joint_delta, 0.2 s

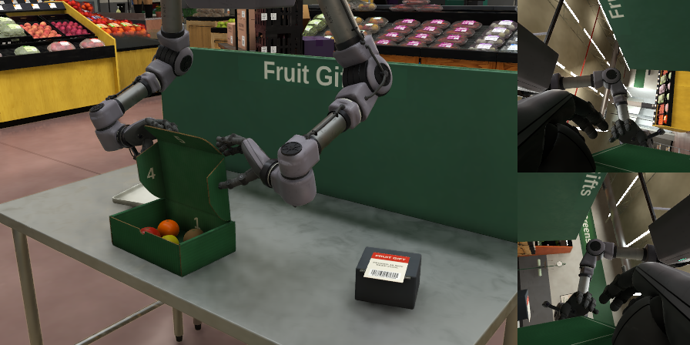R joints -26 21 96 116 -94 -155, 177 -116 1017, 36 88 -32, -59 48 65, 81, tips 14 -3 124, 25 93 125, 5 93 125, -15 94 122, -37 89 109. L joints -25 20 96 115 -96 -154, 180 111 1016, 34 -88 -32, 61 47 -64, 81, tips 14 3 124, 25 -93 125, 5 -93 125, -15 -93 122, -37 -91 108. Torso joints 697. Base. Camera 1109 1032 1423, -72 -63 -31, -66 76 -2

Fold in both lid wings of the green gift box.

R514493501492523569494t501505501i500499500m500499500r500499500l500504499 L516492500490520568495t502496501i500501500m500501500r500501500l500499500 B500500500
